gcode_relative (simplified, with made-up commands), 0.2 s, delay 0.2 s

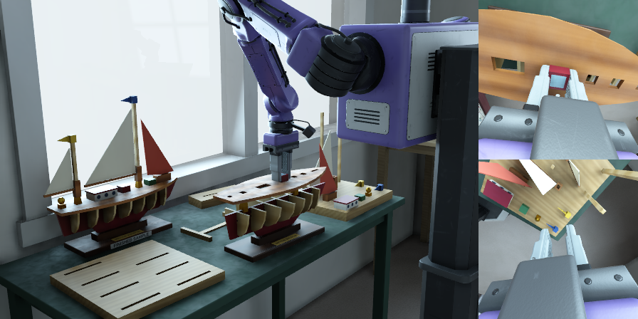R 524 -367 282, 0 0 -100, 81 -58 0, 24. L 399 62 187, 0 0 -100, 4 -100 0, 28. Base. Camera -640 1109 598, 74 -63 -24, -66 -75 -2

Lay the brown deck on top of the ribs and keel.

T2 G91 G1 X0.2 Y0.2 Z-6.5 A0.0 B0.0 C0.0 S0.2
